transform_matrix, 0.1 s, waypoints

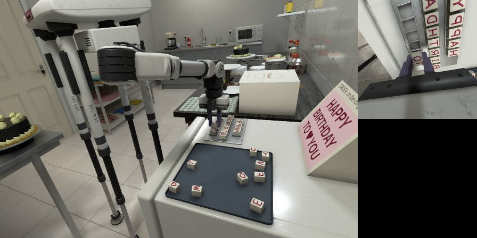R 567 166 44, -1 -2 -100, 93 36 -1, 25. Base. Camera 989 -406 409, -68 60 -42, 70 70 -12
matrix: -0.360 0.933 -0.006 0.567 0.933 0.360 -0.015 0.166 -0.012 -0.011 -1.000 0.044; gripper: 0.025
base: 0.000 0.000 0.000

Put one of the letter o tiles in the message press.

matrix: -0.361 0.933 -0.005 0.568 0.933 0.361 -0.015 0.165 -0.013 -0.010 -1.000 0.030; gripper: 0.020
